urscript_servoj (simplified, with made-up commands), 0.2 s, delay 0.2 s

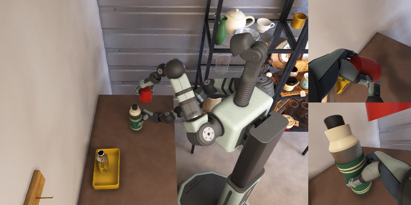R joints 63 -9 64 66 -19 48 -19, 523 245 73, 30 86 -41, 94 -33 1, 67, tips 13 -2 105, 18 80 107, 3 75 106, -10 75 103. L joints 134 -5 33 94 60 -16 44, 550 149 230, 0 0 -100, -64 -77 0, 61, tips 13 -2 104, 18 -76 105, 3 -77 105, -11 -72 102. Torso joints 787. Base. Camera -346 823 1425, 51 -42 -76, -64 -77 0
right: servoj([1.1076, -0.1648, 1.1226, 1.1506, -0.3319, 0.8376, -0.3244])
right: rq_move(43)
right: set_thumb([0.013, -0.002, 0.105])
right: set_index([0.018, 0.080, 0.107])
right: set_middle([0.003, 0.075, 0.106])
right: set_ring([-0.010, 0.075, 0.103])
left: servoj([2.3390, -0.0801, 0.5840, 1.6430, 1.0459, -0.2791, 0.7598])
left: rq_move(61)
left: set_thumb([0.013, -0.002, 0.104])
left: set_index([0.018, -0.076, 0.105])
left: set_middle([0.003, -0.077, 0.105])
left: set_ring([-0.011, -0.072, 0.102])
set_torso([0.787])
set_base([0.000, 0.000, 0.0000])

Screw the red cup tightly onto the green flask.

right: servoj([1.1063, -0.1644, 1.1266, 1.1480, -0.3265, 0.8342, -0.3222])
right: rq_move(91)
right: set_thumb([0.013, 0.025, 0.106])
right: set_index([0.017, 0.074, 0.108])
right: set_middle([0.003, 0.063, 0.105])
right: set_ring([-0.010, 0.072, 0.103])
left: servoj([2.4388, 0.0432, 0.5134, 1.7001, 1.1208, -0.3627, 0.7767])
left: rq_move(108)
left: set_thumb([0.014, -0.028, 0.102])
left: set_index([0.018, -0.062, 0.105])
left: set_middle([0.003, -0.069, 0.105])
left: set_ring([-0.011, -0.069, 0.102])
set_base([0.000, 0.000, 0.0001])
